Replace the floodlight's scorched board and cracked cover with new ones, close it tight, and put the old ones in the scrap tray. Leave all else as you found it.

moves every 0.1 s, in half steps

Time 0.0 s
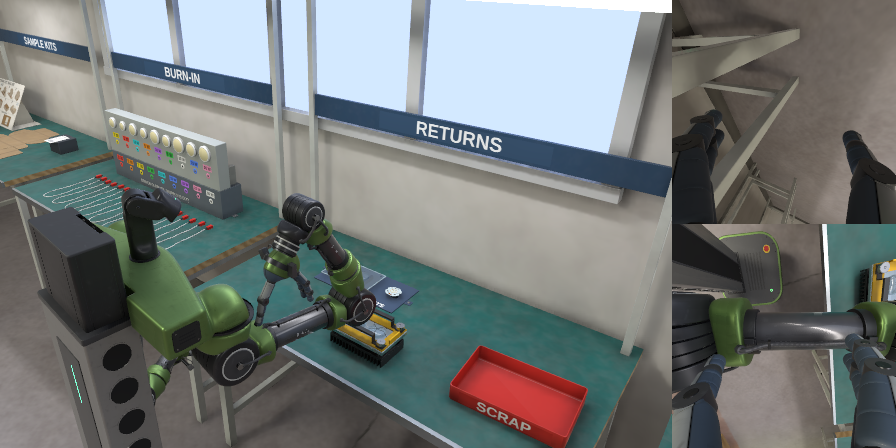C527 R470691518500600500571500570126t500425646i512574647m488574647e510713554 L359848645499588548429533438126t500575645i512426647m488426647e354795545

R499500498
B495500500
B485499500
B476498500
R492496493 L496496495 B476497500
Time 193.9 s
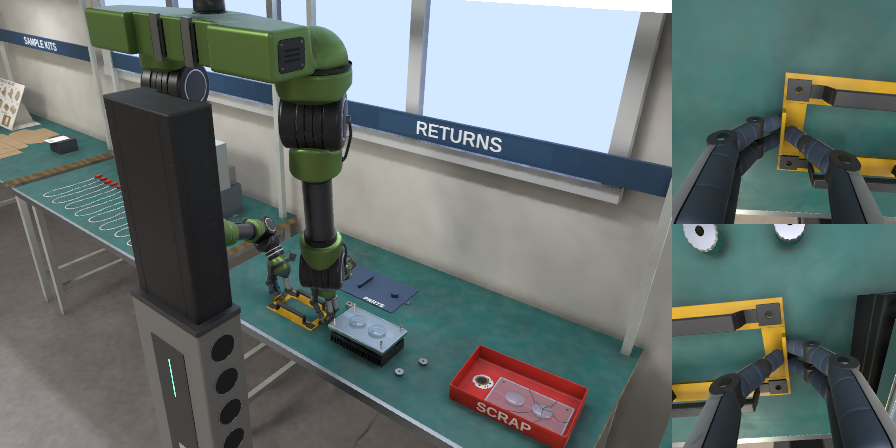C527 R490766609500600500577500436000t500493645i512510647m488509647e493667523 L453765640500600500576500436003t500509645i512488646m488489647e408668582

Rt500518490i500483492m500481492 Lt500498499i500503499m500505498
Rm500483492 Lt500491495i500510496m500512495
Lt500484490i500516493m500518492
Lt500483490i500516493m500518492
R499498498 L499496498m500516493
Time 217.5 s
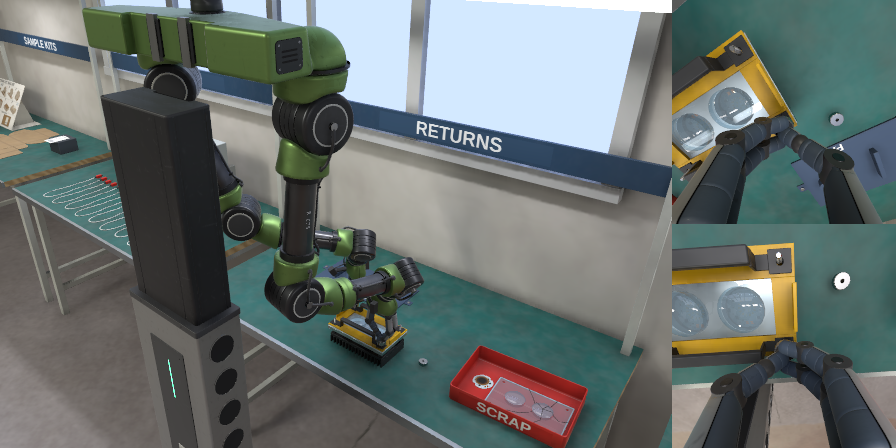C527 R532745558501600499571498430000t500496643i512503645m488501645e477667497 L515744604500600499485501599000t500502644i512496645m488496645e436664580

R502518504503658501500 L500520500500658500500
R504514503503648501500 L500516500500646500500
R503510501503632501500 L501512497500630500500
R503506501503614501500 L501508497502614499500
R503500501503560501500 L500502500502562499500
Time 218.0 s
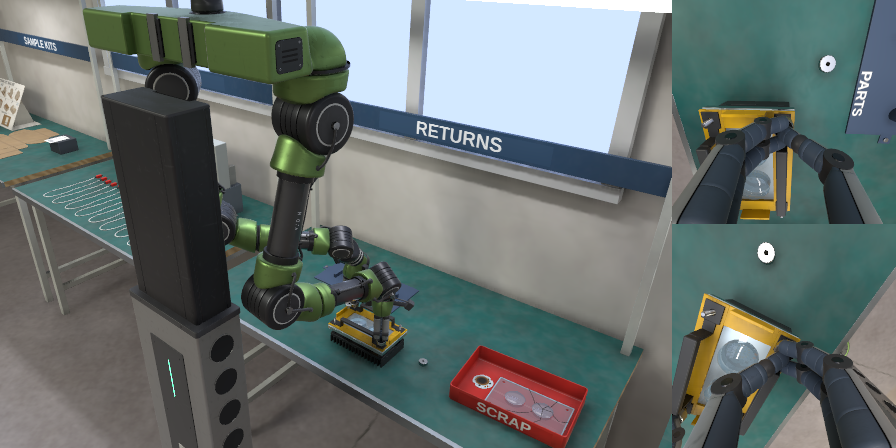C527 R532745558500600498479499402000t500496643i512503645m488501645e468664486 L515744604499600500575501566000t500502644i512496645m488496645e420668580

R501496502503494501500 L498498501501494497500
R498492501503438501500m500494498 L498494501500436500500
R496492502501398502500t500507497 L498492501500396500500t500493496i500507497
R496492502500370500500i500495498 L498492501500370500500t500494497i500506498m500505498
R496496502500354500500 L496496502502354499500
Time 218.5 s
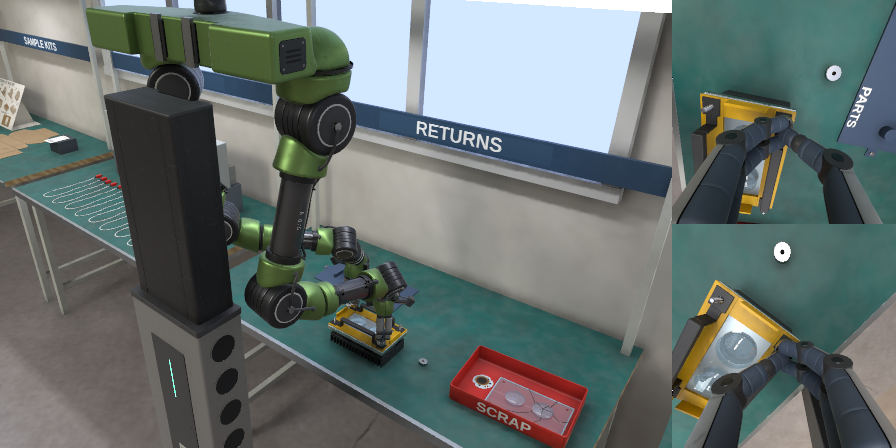C527 R532744558500600499515499401000t500497643i512503645m488502646e469665490 L515744604499600499547501588000t500502644i512496646m488496646e424667580

R496498500501346502500 L498498501502346499500t500493496i500507497
R496500497501344502500 L497498499503344501500t500494497i500506497
R496500497499342503500t500503499i500498499m500497498 L497498499503344501500m500504498
R496500495500344496500t500499501i500501501m500499500 L495498498501344502500i500506497m500505498
R493498494504346485500m500499500 L495498498501344502500t500497499i500504499m500502499
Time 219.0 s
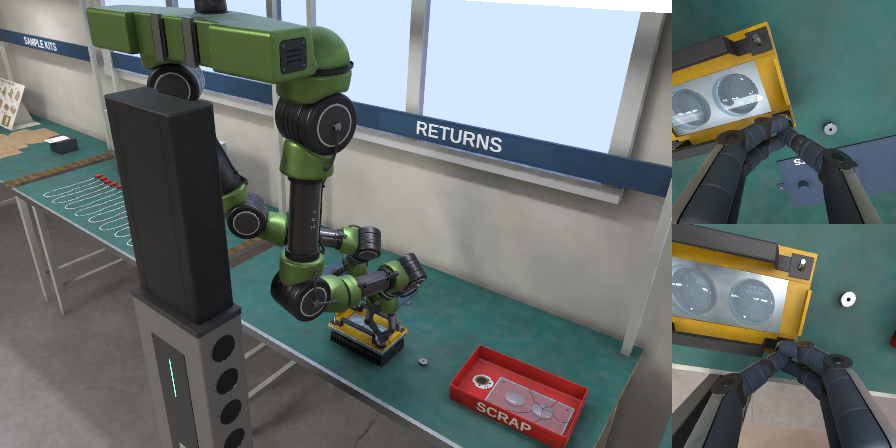C527 R532744558502600501595498469000t500496644i512504645m488503646e482668499 L515744604501600500442501582000t500502644i512496646m488495646e442661581

R491498491507350477500m500499500 L494498496497344499500t500500501i500501500m500499500
R491498491509352472500 L492498497497348495500t500501500
R492500493507384477500m500499499 L492498497497382495500i500501499
R493500494504430485500 L493498499498430496500
L497498499499470498500t500499499m500501500
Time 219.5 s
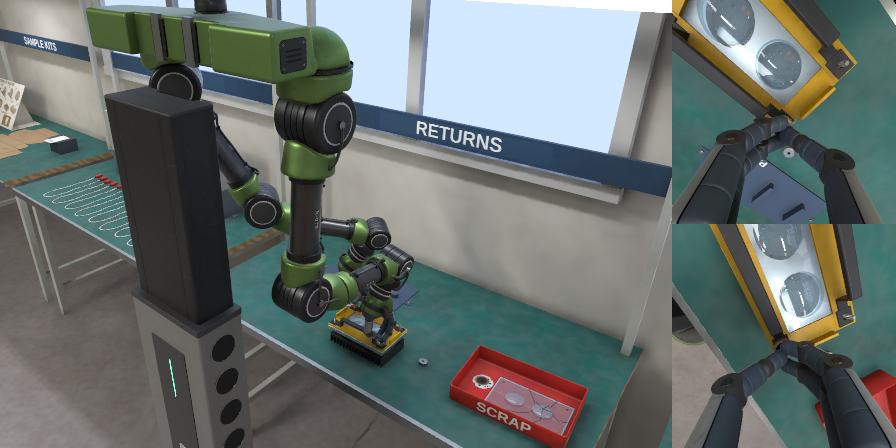C527 R531744557513598513581482556000t500495644i512505646m488503646e482668497 L514743603504600501400504502000t500504644i512496646m488494646e450657586

hold
R498500501500498500500
Lm500501500
L497500499
hold
hold
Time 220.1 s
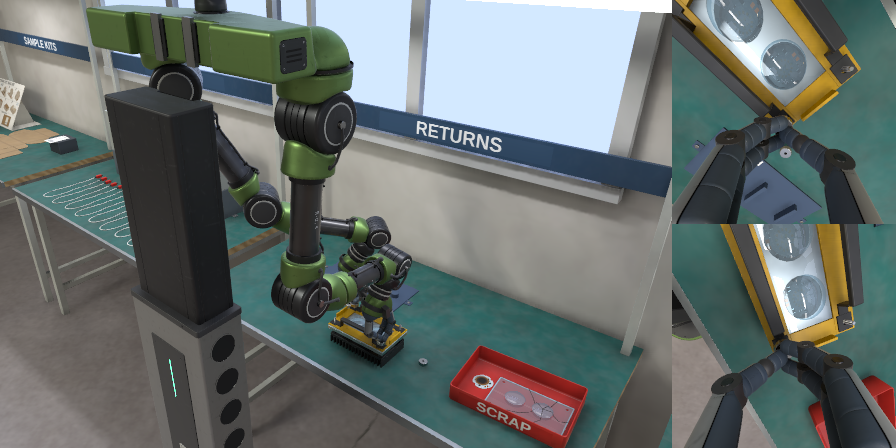C527 R531744557513598514579481559000t500495644i512505646m488503646e482668496 L514743603504600501400504498000t500504644i512496646m488495646e450657587

L496500500
Rm500499500 L496500500
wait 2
R497500499497452495500 L499500498499452498500
R499500498491402491500 L498500496497404499500t500498500i500502500
R502500499483362492500 L501500497495364504500
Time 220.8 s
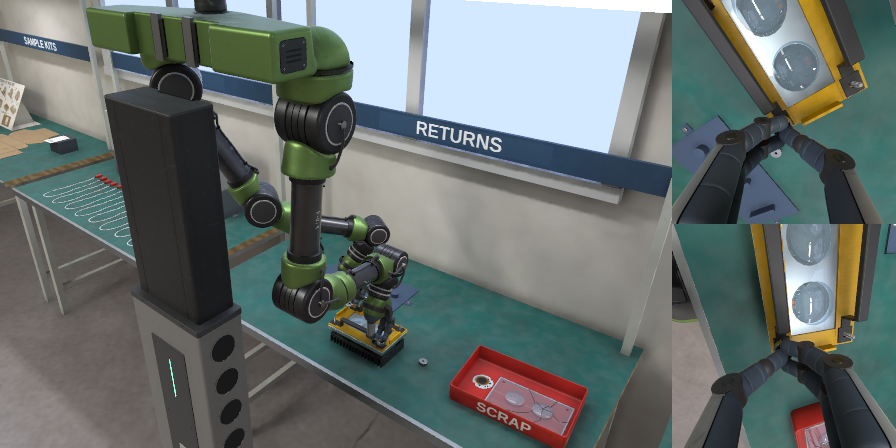C527 R531744557511598515556481581000t500495644i512505646m488503646e482668496 L514744603504600502406505468000t500504644i512496646m488495646e450657588

R504498503474352497500 L501498497494352507500i500502499
R504498505468350502500 L502498499494346507500i500502499
R503496507467350505500 L499498498495344504500t500499499
R502498504473350504500 L497498499496344502500t500500499i500501499
R501498502485348501500 L496498497497344499500
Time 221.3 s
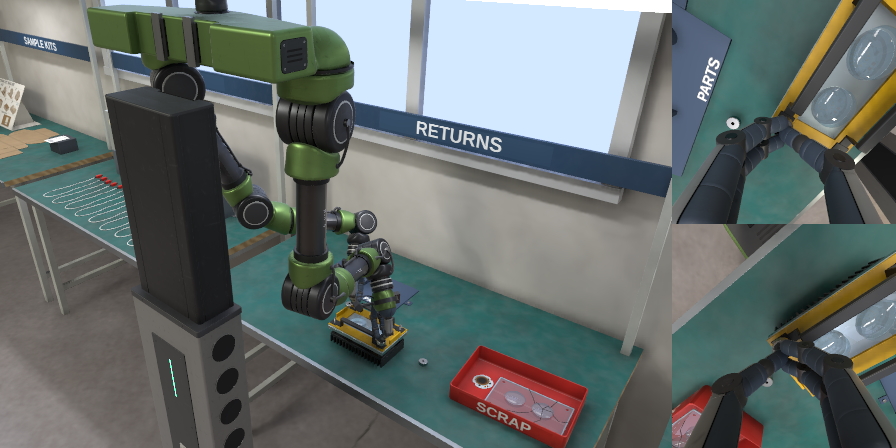C527 R532744558500600501455499589000t500495644i512505646m488503646e486668498 L515744603500600501486501401000t500504644i512496646m488495646e442660591

R498498496493346499500 L498498496499344498500t500499499i500502499m500501499
R499498498499344498500i500499499 L498498496500344500500
R499498498500344500500 L499498498500344500500
R498500501502346499500 L500500500501348497500t500498500
R499504503502358499500i500499500 L501504502501360497500
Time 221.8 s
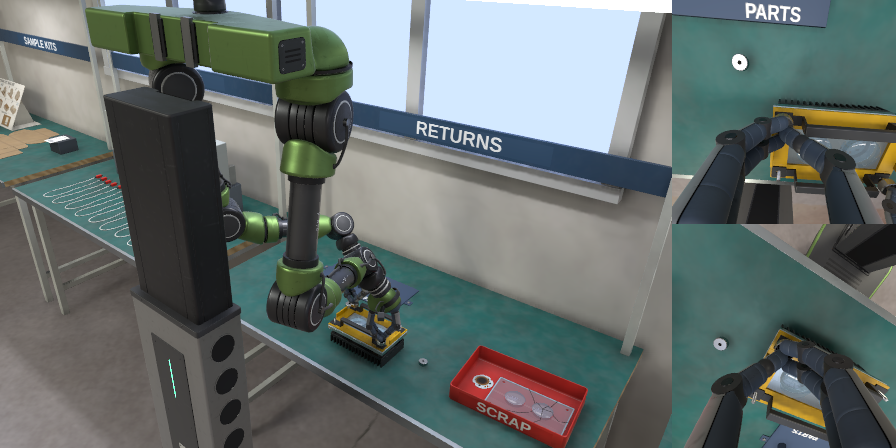C527 R532744558499600499400499499000t500495644i512504646m488503646e480666485 L515744603498600500582501443000t500504644i512496646m488495646e424666585

R497508504504372498500 L501510502503372496500
R499510503504404498500 L501512502501404497500
R498512501504472498500 L499512498501470497500
R499514498502540499500t500505498i500496498m500496498 L497514499502538499500t500497499i500504499m500503499
R499518498501592502500t500508496i500494497m500493497 L495518498501590502500t500493497i500507498m500506498
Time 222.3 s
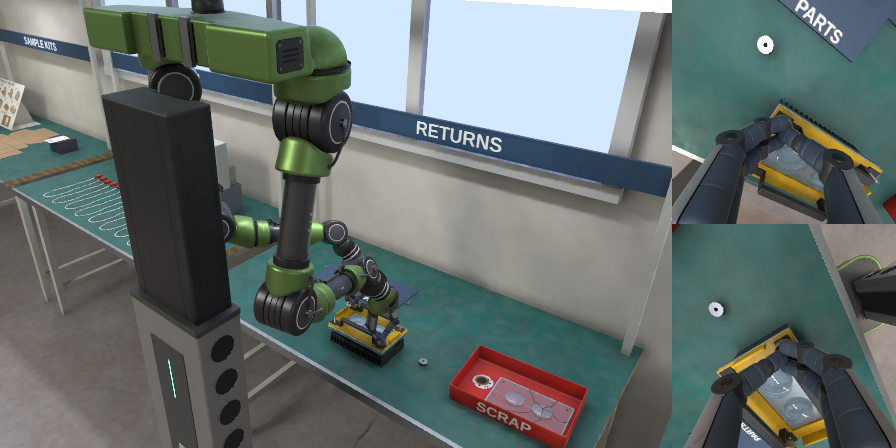C527 R532745558501600500406500466000t500495644i512504645m488502646e475663480 L515744603500600500597500474000t500503644i512496646m488495646e419667582

R499520498501624502500 L495520498501624502500t500492496i500508497m500507497
R498520496501644502500 L495522498500644500500
R498520496500656500500m500494498 L496520497498656501500
R498518496498660501500 L496520497498660501500
R498518496498660501500 L497520499496660502500
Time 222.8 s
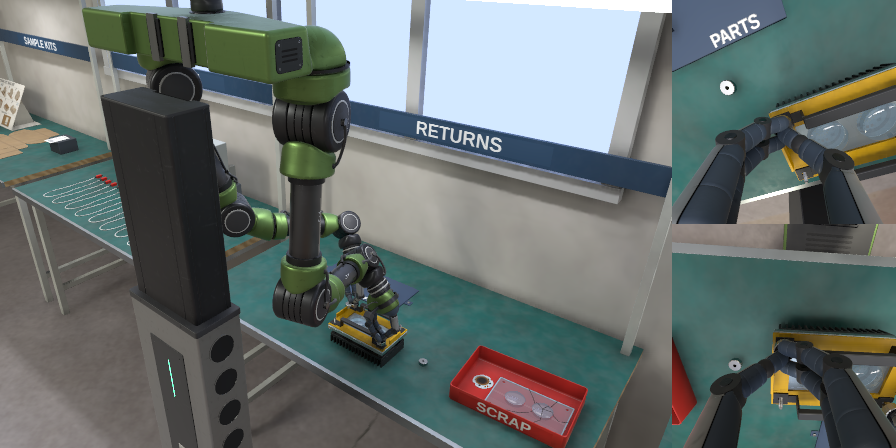C527 R532745558501600501421500561000t500496643i512502645m488501645e483667491 L515745603501600502530501405000t500502643i512496645m488496645e431664588

R496518495504658503500 L497520499496660502500
R495518494514656502500 L497520499497660504500
R491520491524654500500 L496520497501660502500i500507498
R489520492530654499500 L495518498502658499500
R489520494531654501500 L495518498503658496500
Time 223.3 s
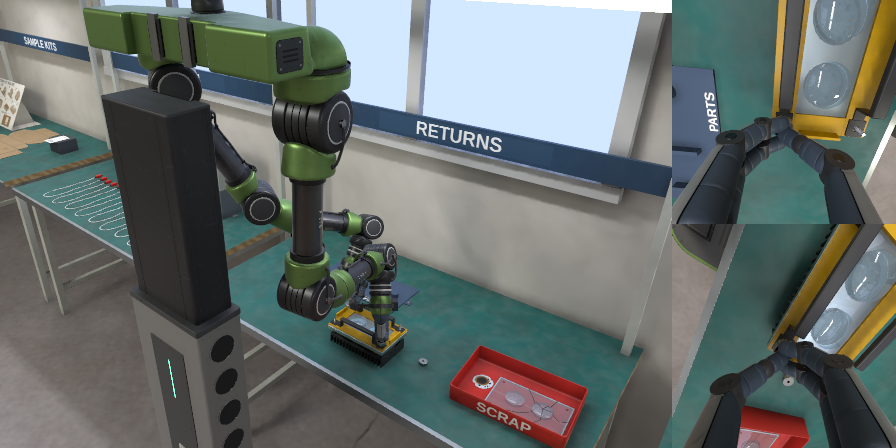C527 R532745557508599512517487598000t500496643i512503644m488501645e485668498 L514745603503600502428503431000t500502643i512497645m488496645e449657591

R488520499525656506500 L495518498503656496500
R490520502514656516500 L497518499503656501500
R494518505503656525500 L497518499502656508500
R497518508496656533500 L499518498501658513500
R501518511490654536500 L499520498501658513500t500495498i500505499m500503499
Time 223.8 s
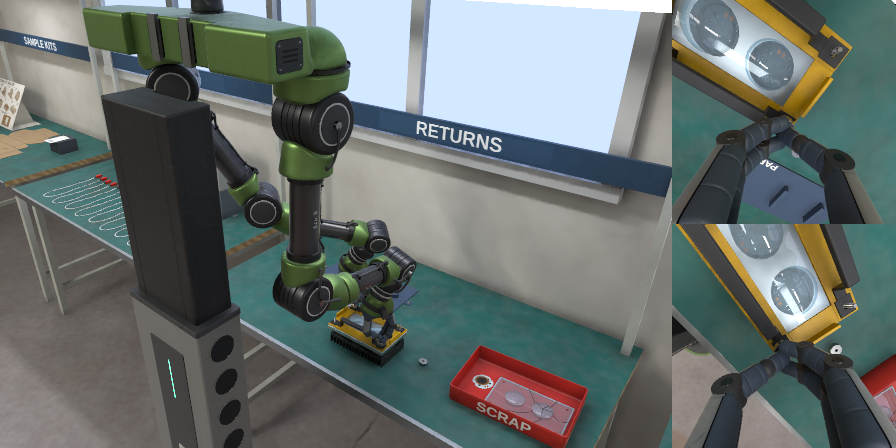C527 R531745557511599507595488528000t500497642i512503645m488502644e483668499 L515745604503600500405503532000t500502643i512497645m488496645e451656586

R501518511490654531500 L497520499502658508500t500494498m500504499
R500518509495654522500 L496520500503660505500t500493497i500506498m500505498
R499518507500656513500 L496520500502660504500t500492497
R499518507503658505500 L496520502502660504500
R500518504504660503500 L498520501501658502500
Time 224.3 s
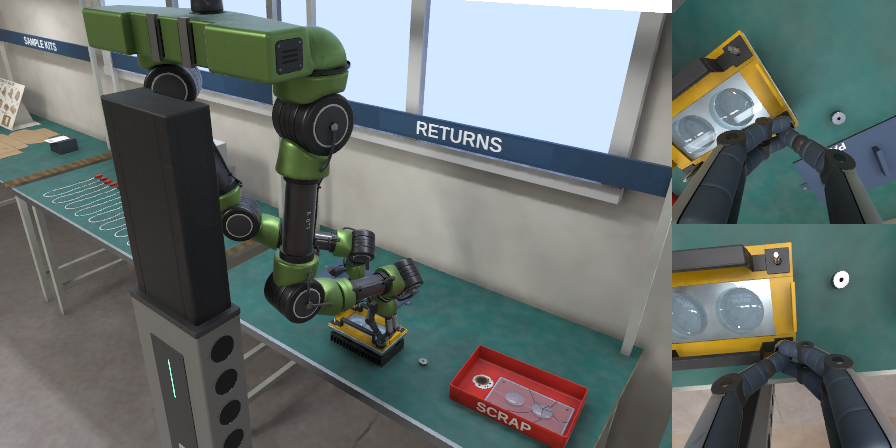C527 R532745558502600499570498428000t500497643i512503644m488501644e478667497 L515745603501600499488501599000t500503643i512498645m488497645e437663580

R500518504504660503500 L498520501501658502500
R502516504504652503500 L498518501501652502500
R502512504504636503500 L498514501503636501500
R501508502503620501500 L498510501502620499500
R502504504503588501500 L500504500502588499500
